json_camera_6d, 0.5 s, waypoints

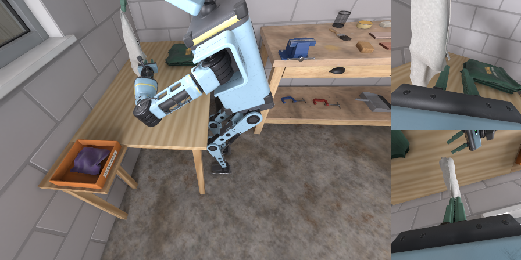R -381 -647 865, -26 64 72, -11 73 -68, 1. L -298 -441 1046, -13 -74 66, 99 -15 3, 30. Base. Camera 1481, -8 -63 -77
{"right": {"position": [-0.381, -0.647, 0.865], "rotation": [0.959, 0.259, 0.119, -0.112, 0.725, -0.679], "gripper": 0.001}, "left": {"position": [-0.298, -0.441, 1.046], "rotation": [-0.080, -0.657, -0.750, 0.988, -0.152, 0.028], "gripper": 0.030}, "base": [0.000, 0.000, 0.000]}

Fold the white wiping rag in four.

{"right": {"position": [-0.381, -0.648, 0.866], "rotation": [0.957, 0.267, 0.112, -0.123, 0.725, -0.678], "gripper": 0.000}, "left": {"position": [-0.306, -0.447, 1.055], "rotation": [-0.080, -0.657, -0.750, 0.988, -0.153, 0.028], "gripper": 0.030}, "base": [0.000, 0.000, 0.000]}
